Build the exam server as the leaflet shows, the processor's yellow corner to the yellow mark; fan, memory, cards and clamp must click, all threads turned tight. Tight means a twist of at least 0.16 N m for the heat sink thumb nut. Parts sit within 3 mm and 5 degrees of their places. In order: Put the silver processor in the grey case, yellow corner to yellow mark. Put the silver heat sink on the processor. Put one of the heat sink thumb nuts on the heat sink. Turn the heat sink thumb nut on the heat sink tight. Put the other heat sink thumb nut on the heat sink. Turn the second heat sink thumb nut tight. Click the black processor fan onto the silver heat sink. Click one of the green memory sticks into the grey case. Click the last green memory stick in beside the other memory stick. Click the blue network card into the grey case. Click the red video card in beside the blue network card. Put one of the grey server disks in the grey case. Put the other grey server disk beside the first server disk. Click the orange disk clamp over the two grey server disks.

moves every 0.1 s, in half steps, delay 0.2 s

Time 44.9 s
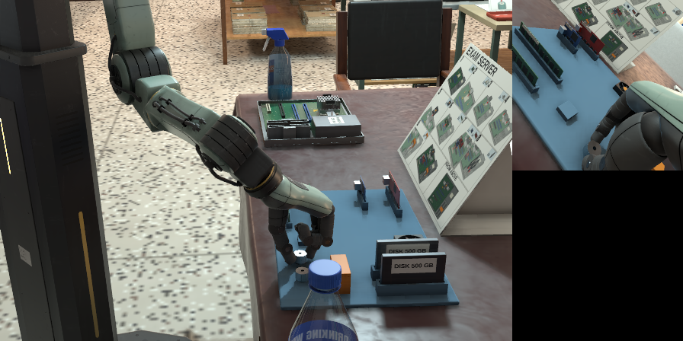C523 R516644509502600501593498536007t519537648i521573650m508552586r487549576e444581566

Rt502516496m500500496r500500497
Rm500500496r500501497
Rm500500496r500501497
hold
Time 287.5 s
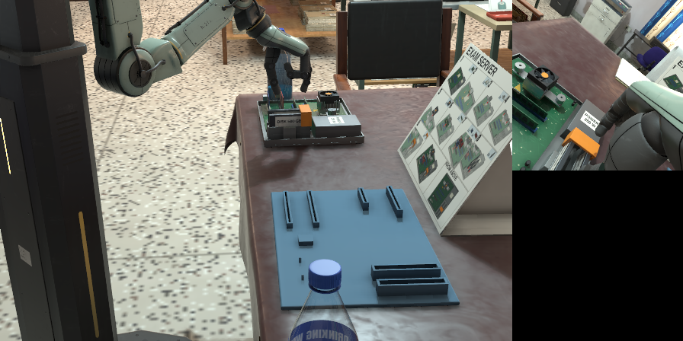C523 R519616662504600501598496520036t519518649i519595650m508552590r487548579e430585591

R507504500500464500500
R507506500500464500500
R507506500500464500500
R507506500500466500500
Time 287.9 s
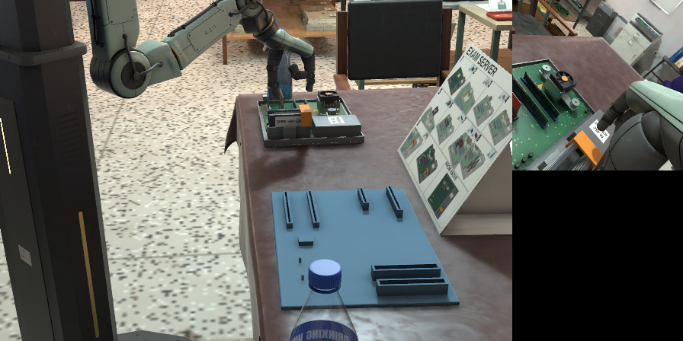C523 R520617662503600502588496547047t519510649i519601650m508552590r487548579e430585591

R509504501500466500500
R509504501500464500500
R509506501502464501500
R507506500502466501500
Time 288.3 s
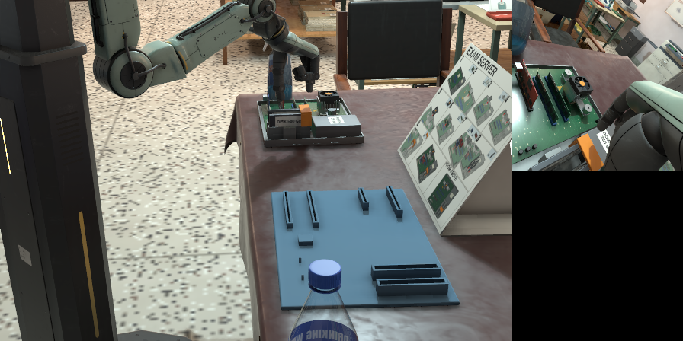C523 R522618662503600502574496567047t519510649i519601650m508552590r487548579e432585592

R507506500500466500500
R509506501500464500500
R507506500499464502500
R509506501499466502500
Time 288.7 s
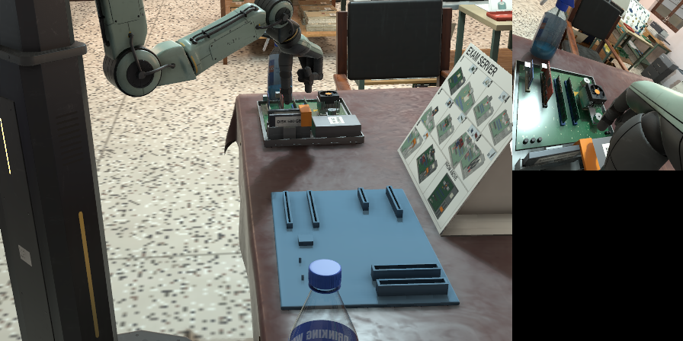C523 R523620663502600503553496585047t519510649i519601650m508552590r487548579e437584594

R509508501500466500500
R507506500500464500500
R507506500500464500500
R509508501500466500500
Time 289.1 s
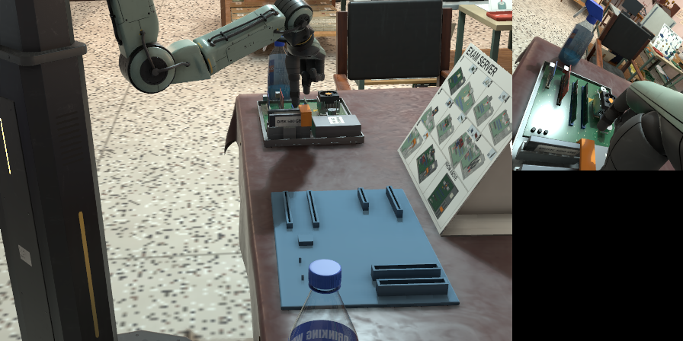C523 R525622663501600503528497596048t519510649i519601650m508552590r487548579e445583597

R509508501499468502500
R507508500499470502500
R504510501500478500500
R503512499500488500500
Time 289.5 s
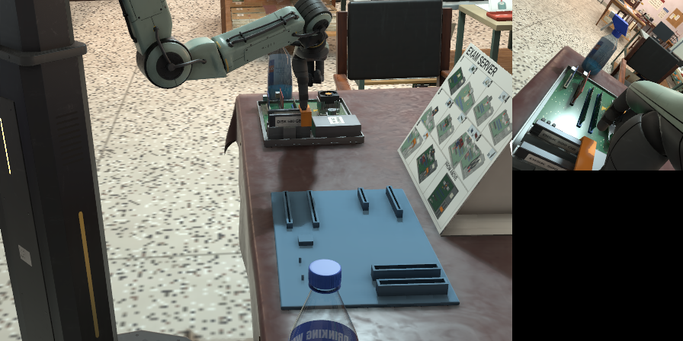C523 R527623663500600503502497600048t519510649i519601650m508552590r487548579e454581600

R500506500500494500500
R500502500
R500500500
hold
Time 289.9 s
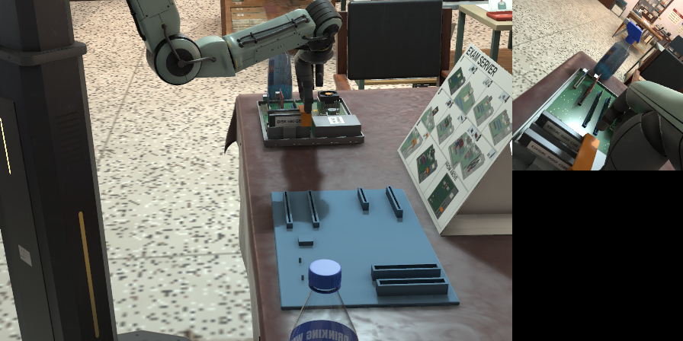C523 R527625663500600503492497600048t519510649i519601650m508552590r487548579e456581600

R500502500
R500514500
R501526498500502500500t500501500i500499500
R501530498t500504500i500496500
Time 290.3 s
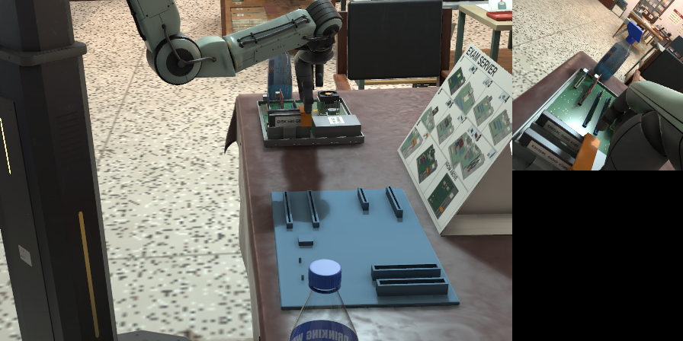C523 R527626663500600503493497600048t519510649i519601650m508552590r487548579e455581600

R500524500
R500512500t500504500i500496500
R500504500t500504500i500495500
Rt500504500i500495500
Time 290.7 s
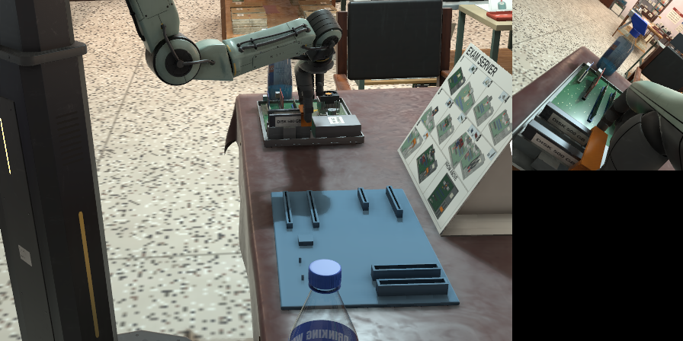C523 R528631663500600503493497600042t519514649i519597650m508552590r487548579e455581600

Rt500504500i500495500
Rt500499500i500499500
Rt501514498i502485498m500500498r500500499
Rt502530494i504470493m500499496r500500496
Rt504543488i506459487
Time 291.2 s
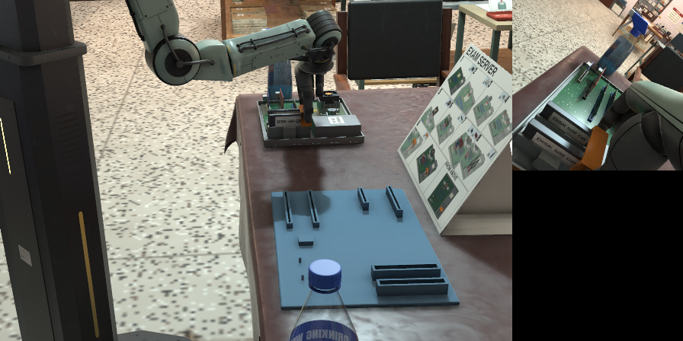C523 R528632663500600503493497600038t519516649i519593650m508552590r487548579e455581600

Rm500500496r500500496
Rt504543488i507458486m500500496r500500497
Rm500500496r500500497
Rm500500496r500501497
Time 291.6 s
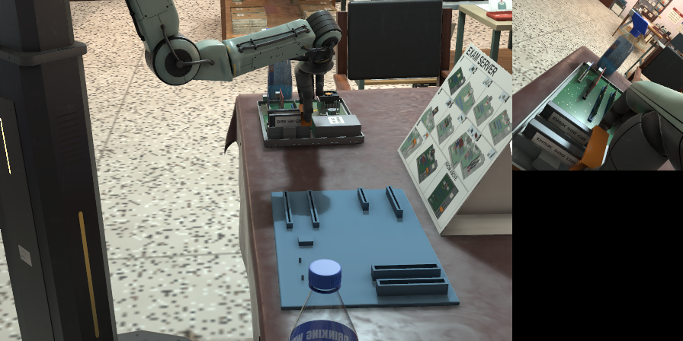C523 R528632663500600503493497600033t520519649i519591650m508552585r487548575e455581600

hold
R497492501m500500496r500501497
R493486500
R481490499t503542487m500501497r500501497
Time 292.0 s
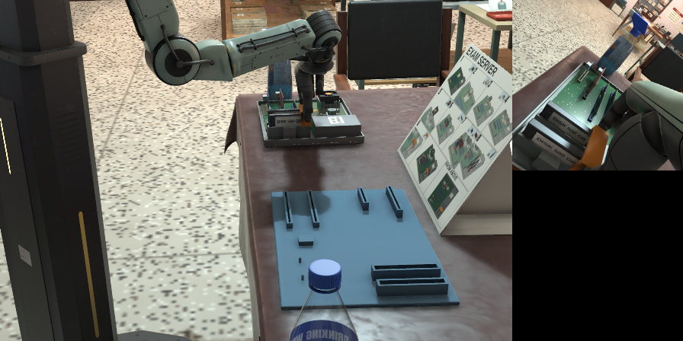C523 R527631663500600503494497600033t520519649i519591650m508552580r487549571e455581600

R472496498
R468500498499500502500
R468500498t503542488m500502499r500502499
R472500498
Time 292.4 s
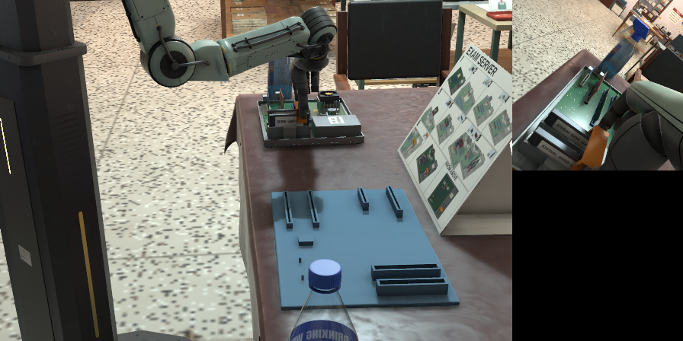C523 R523630663500600503494497600034t520519649i519591650m508553577r487550568e450582599

R478500500
R488500499
hold
hold
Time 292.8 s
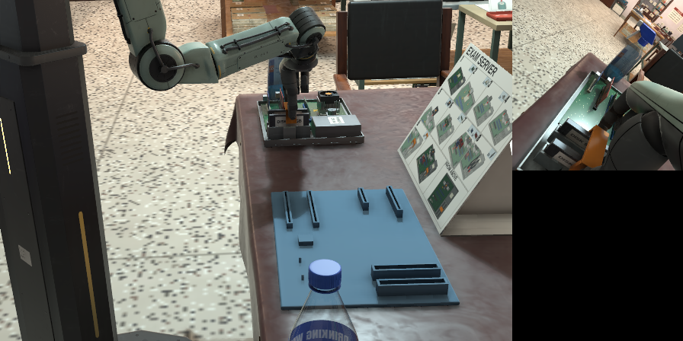C523 R517630662500600503494497600035t519519649i519591650m508555576r487552567e446583597

hold
R500504500
R501508498
R501510498
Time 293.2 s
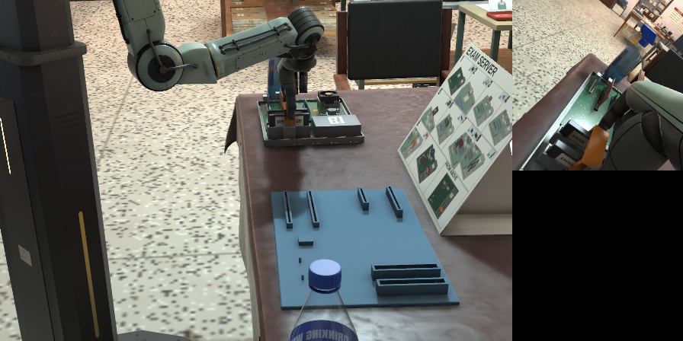C523 R517630662499600503493497600035t519519649i519591650m508555576r487552567e446583597

R500510500
R500508500
hold
hold
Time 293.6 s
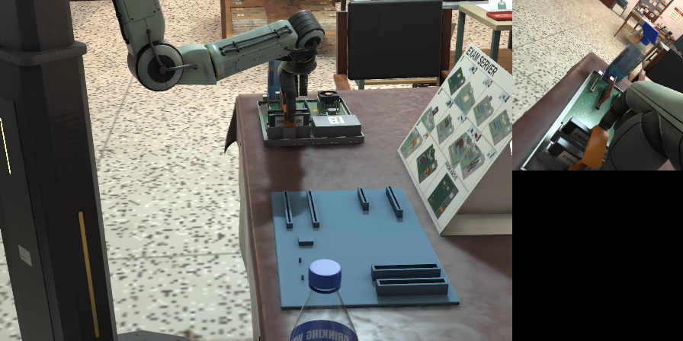C523 R517632662499600503493497600035t520519649i519591650m508555576r487552567e446583597

R500512500
R500520500
R498526499
R498530499
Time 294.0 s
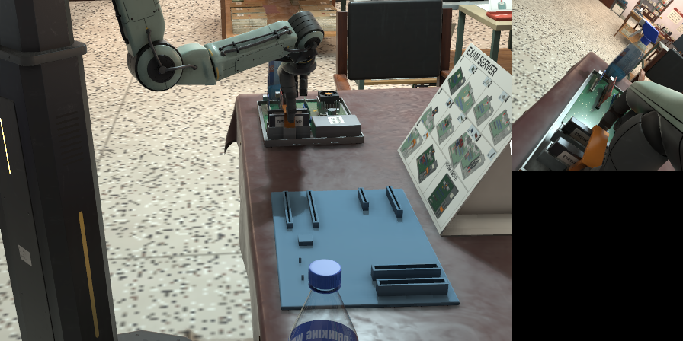C523 R517632662500600503494497600035t520519649i519591650m508555576r487552567e446583597

hold
hold
R501520498
R501510498
R501502498
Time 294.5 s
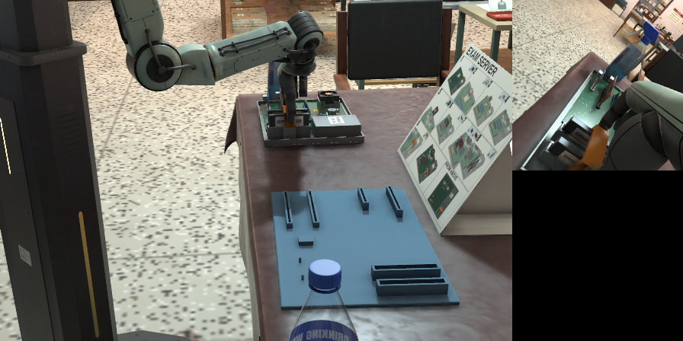C523 R517632662500600503494497600035t520519648i519591650m508555576r487552567e446583597

R501496498
R501494498
hold
hold
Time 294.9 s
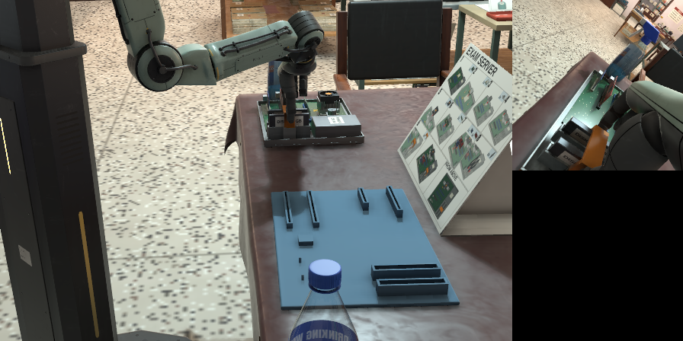C523 R517632662499600503494497600035t520519649i520591650m508555576r487552567e446583597

R501498498t502522496i503478496
R501500498t501500500i500499500
Rt500499500i500501500
R501502498
R500502500t500499500i500499500
Ri500499500
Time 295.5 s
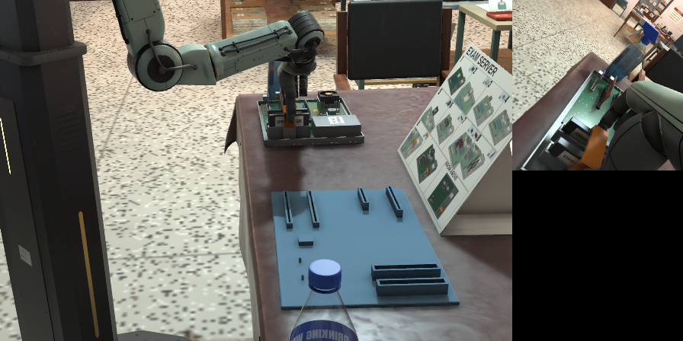C523 R517632662499600503493497600038t520517649i519594650m508555576r487552567e446583597

Rt500495500i500503500m500500501r500500501
Rt499493500i500508500m500499506r500498505
Rt499495500i500509500m500499507r500499506
Rt500499500i500504500m500500507r500499506
Rt500501500i500499500m500500507r500499506
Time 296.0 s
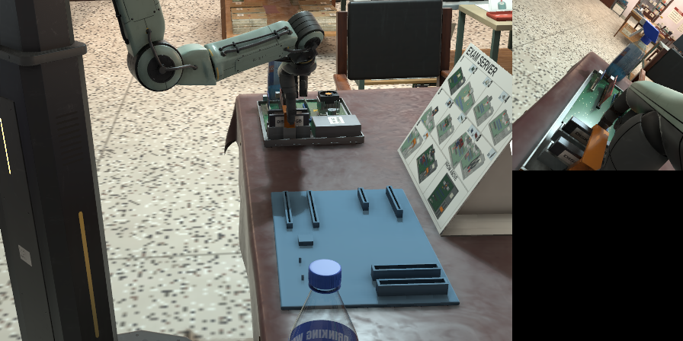C523 R517632662499600503494497600047t519511649i519601650m508553581r487551572e446583597

Rm500499506r500498505
Ri500498500m500499505r500498504
hold
Rr500500502
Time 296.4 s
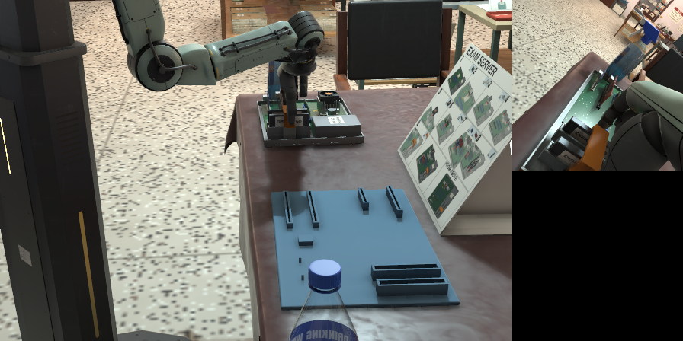C523 R517632662499600503493497600046t519512649i519600650m508553589r487549578e446583597

Rr500500501
R498490499
R498472499
R493450496
R483432486
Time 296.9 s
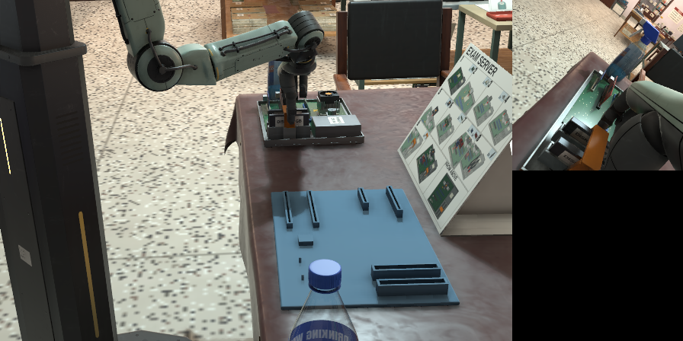C523 R517629662499600503493497600045t519512649i519600650m508553590r487548580e446583597

R472430477
R462438470
R464452471
R474468478
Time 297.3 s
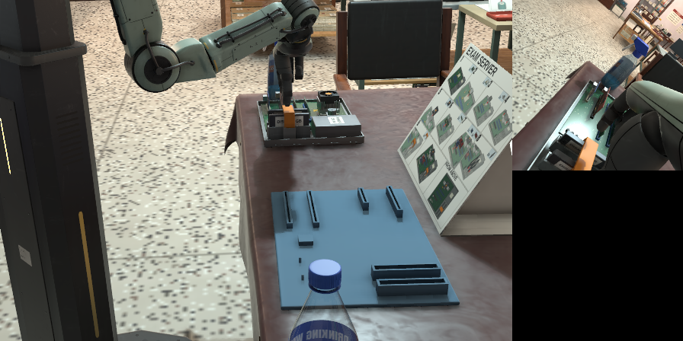C523 R513616658500600503494497600045t519512649i519600650m508553590r487548580e442584595

R485482487
hold
hold
hold
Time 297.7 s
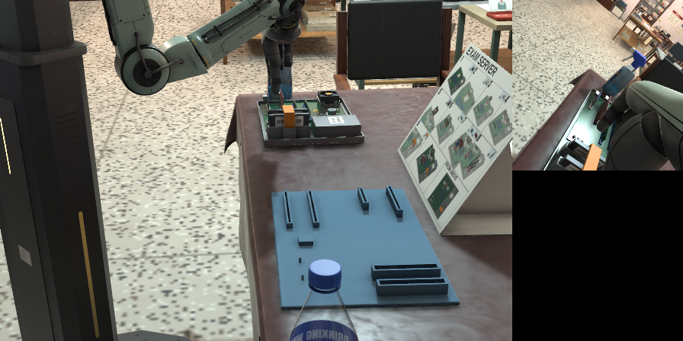C523 R507609654500600503494497600045t519512649i519600650m508553590r487548580e440584594

hold
hold
hold
hold
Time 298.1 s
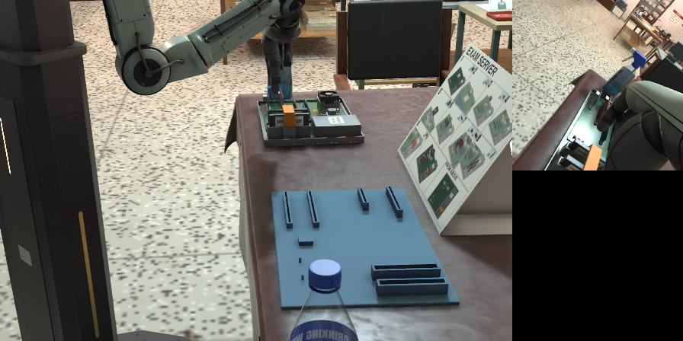C523 R507610654499600503493497600045t519512649i519600650m508553590r487548580e440584594

hold
hold
hold
hold
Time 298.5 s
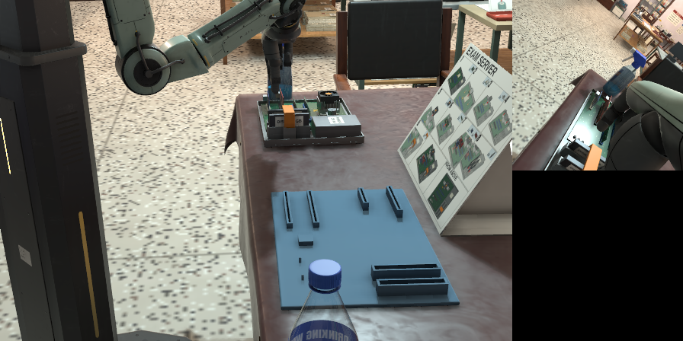C523 R507610654499600503493497600045t519512649i519600650m508553590r487548580e440584594

hold
hold
hold
hold
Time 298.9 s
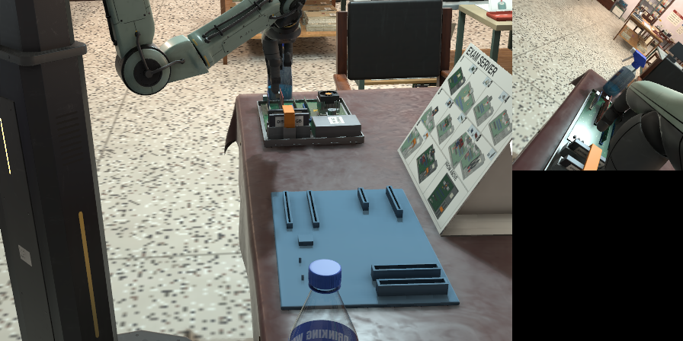C523 R507610654499600503493497600045t519512649i519600650m508553590r487548580e440584594

done
